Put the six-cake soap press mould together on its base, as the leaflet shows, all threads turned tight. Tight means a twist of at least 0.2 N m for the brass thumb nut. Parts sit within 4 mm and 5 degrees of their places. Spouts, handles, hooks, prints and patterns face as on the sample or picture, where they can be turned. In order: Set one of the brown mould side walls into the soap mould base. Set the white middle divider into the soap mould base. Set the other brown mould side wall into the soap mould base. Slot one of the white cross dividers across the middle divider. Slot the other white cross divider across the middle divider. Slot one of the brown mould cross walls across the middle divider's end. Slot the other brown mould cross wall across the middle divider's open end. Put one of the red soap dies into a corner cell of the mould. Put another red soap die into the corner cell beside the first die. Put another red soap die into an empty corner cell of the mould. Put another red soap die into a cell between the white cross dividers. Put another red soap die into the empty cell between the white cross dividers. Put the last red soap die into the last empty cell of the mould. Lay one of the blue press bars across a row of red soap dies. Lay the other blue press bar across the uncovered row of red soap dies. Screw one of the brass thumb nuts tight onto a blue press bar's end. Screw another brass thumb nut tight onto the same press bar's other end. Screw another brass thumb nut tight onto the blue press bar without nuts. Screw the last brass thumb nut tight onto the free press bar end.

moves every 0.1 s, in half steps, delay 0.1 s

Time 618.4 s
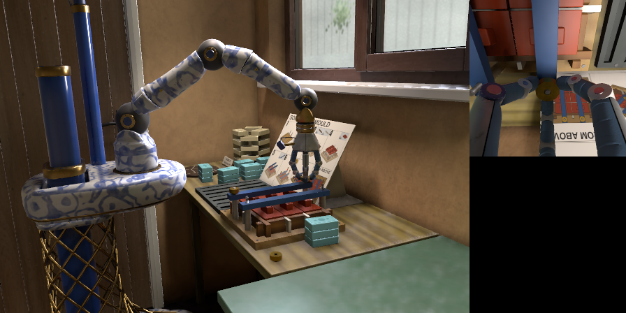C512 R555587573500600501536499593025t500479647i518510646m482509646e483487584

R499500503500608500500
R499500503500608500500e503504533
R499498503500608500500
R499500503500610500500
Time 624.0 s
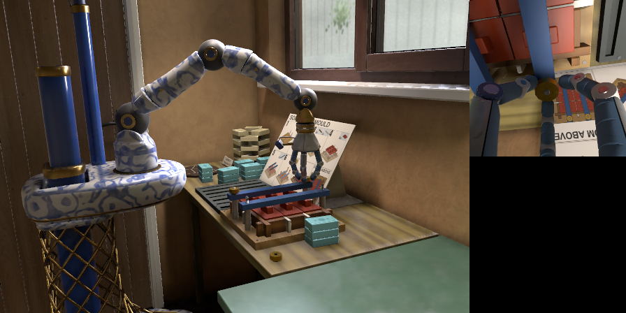C512 R554587573499600500521500598031t500477647i521512646m480512647e483487583

R500498500500488500500i496498500m504497500
R500498500500500500500i496498500m501500500
R500500500500542500500t500502499i499499499m503499498
R500500500500584500500t500506498i494497497m507497497
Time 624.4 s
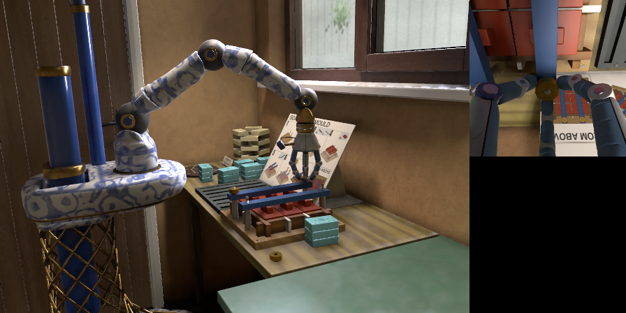C512 R554587573499600500527500596029t500476646i519510647m481511647e483487583

R500500500500606500500t500507498i493496496m508495496
R500500500500610500500t500507498i492496496m509494496
R500500500500610500500t500507497i491495496m510494495
R498498501500608500500t500508497i490495496m511493495
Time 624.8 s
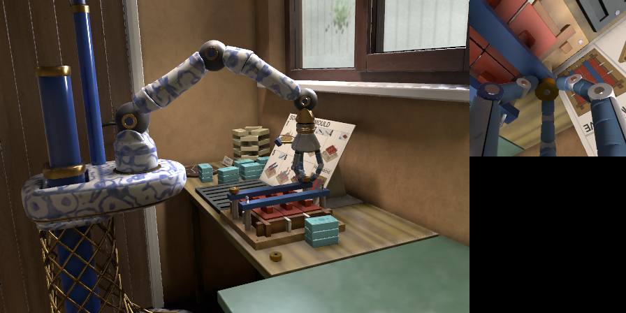C512 R555587573500600501587500549026t500478646i518510646m482511646e484488588

R498498501500608500500t500509497i489494495m512492494
R498500501500610500500
R498498501500610500500m513492494
R498498501500610500500e503510536
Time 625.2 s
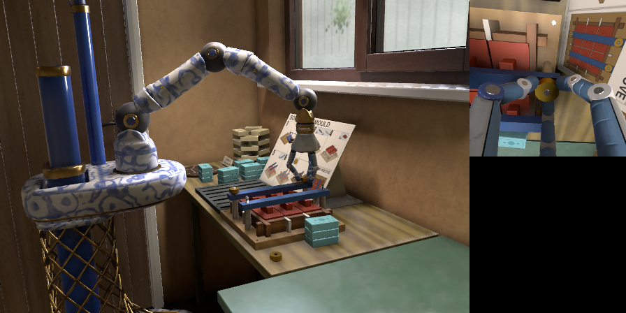C512 R555587573501600500596500473025t500479646i517510646m482511646e484489594

R498500501500610500500
R499500503500602500500
R499498503500564500500
R499498503500524500500
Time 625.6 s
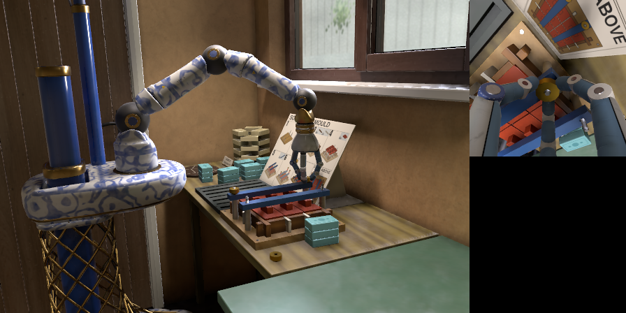C512 R555587573501600500558500419025t500479646i517510646m482511647e485491599

R499500503500504500500
hold
R499498503500504500500t500510496i486492493m516489491
R499498503500526500500t500517492i478488487m524485485
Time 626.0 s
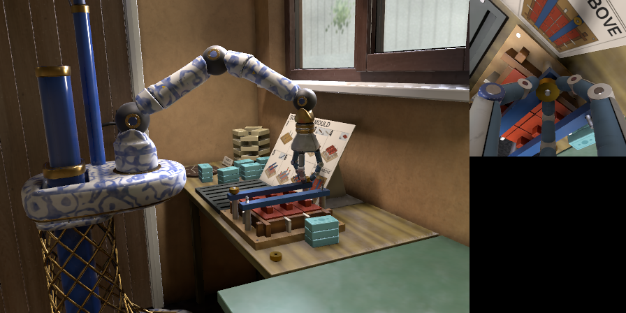C512 R555587573501600500555500417025t500479646i517510646m482511647e485491600

R499500503500548500500t500520489i474486483m527483481
R499500503500560500500m528483481
R499498503500564500500t500519490i474485483
R499498503500564500500m527482481
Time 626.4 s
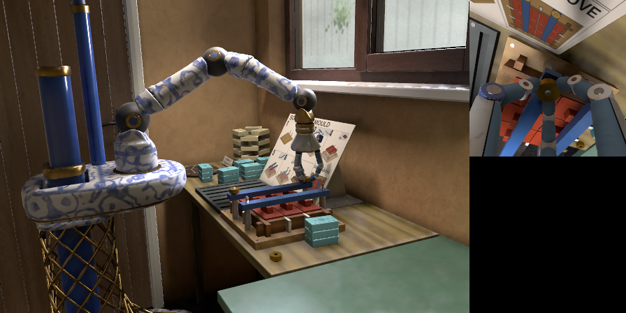C512 R554587573501600500518500402024t500481645i517511646m483512646e485492602

R499498503500564500500
R499498503500564500500
R499498503500564500500
R499498503500564500500
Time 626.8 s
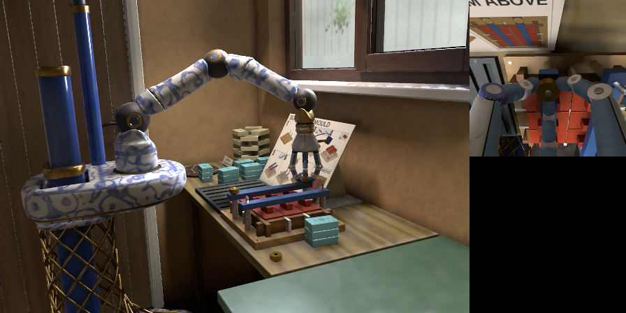C512 R555587573500600499472500404024t500481645i517510646m483512646e486494605

R499498503500564500500
R499498503500564500500i474487483
R499498503500566500500
R501498502500566500500i472489484m524480482e503514517
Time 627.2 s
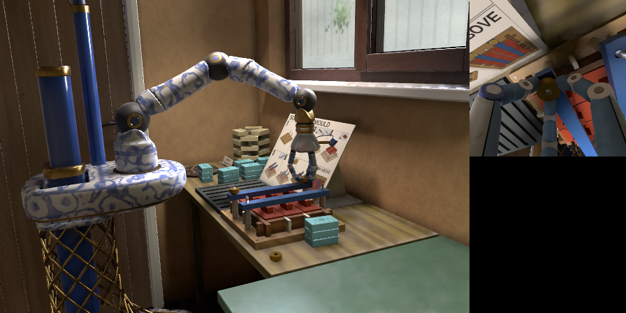C512 R554587573500600499432500427024t500481645i519509646m486514646e486496608

R500498500500562500500
R500498500500548500500i470491483m522478482
R500498500500532500500
R500500500500490500500i468493483m520477483
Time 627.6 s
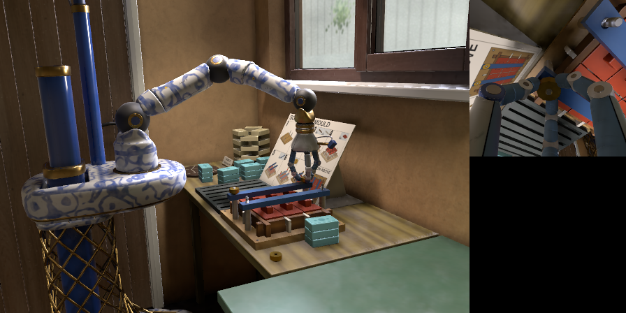C512 R554587574500600499411500455024t500481645i521507646m487514646e486498610

hold
Ri468493483m520476483
hold
hold
R500498500500514500500
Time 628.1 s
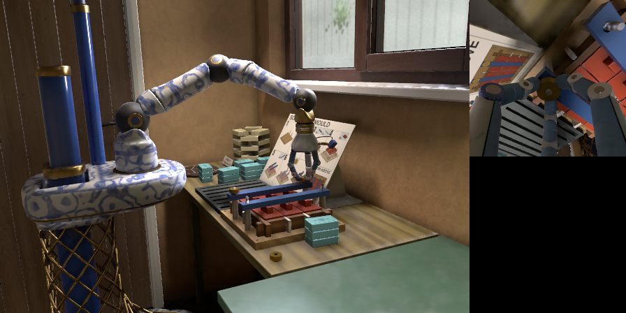C512 R554587573500600499415500447024t500480645i520509646m486513646e486498610

R501498497503524501500i468493482m520476482
R501498497503520501500
hold
Rt501519490i468495482m520475482
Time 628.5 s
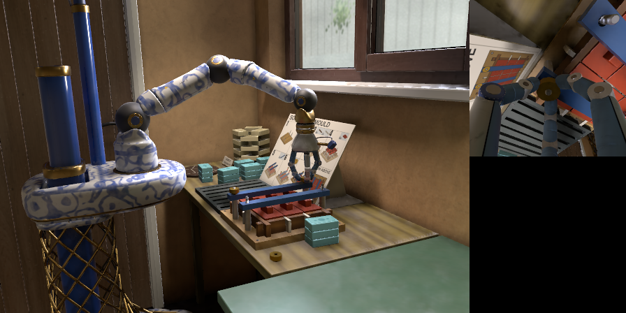C512 R554587573500600500410500456024t500480645i520509646m486513646e487498609

hold
Rt501514493i475492487m518482487
Rt500505498i491499497m506493497
Rt500499500i500501500m499500500
Rt500499500i501501500m499500500
Rt500499500i501501500m498500500
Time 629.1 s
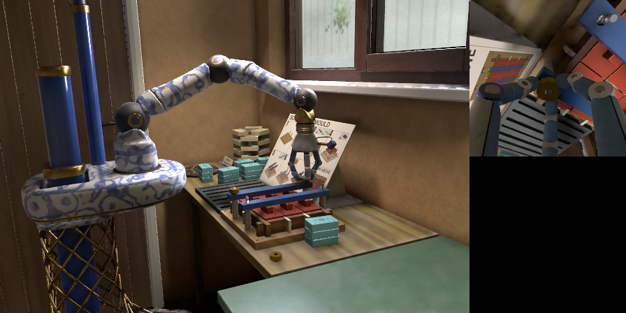C512 R555587573500600500410500456028t500478646i521509646m484515647e487498609

Rt500498500i502502500
Rt500495500i504504500m494502499
Rt500493500i503504500m491501499
Rt500496500m492500500
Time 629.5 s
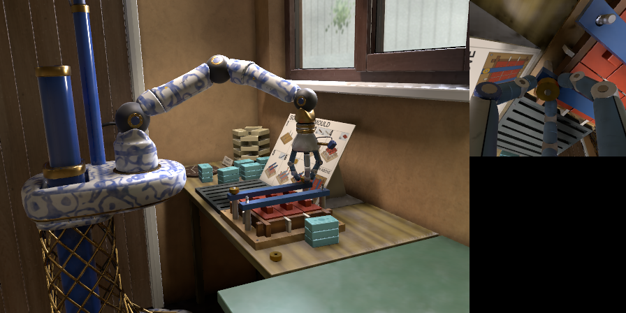C512 R555587573500600500410500457037t500473646i524512646m480516646e487498609

Ri501502500
Rm499499500
Ri500501500m500499500
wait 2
R500488500
R500476500500498500500
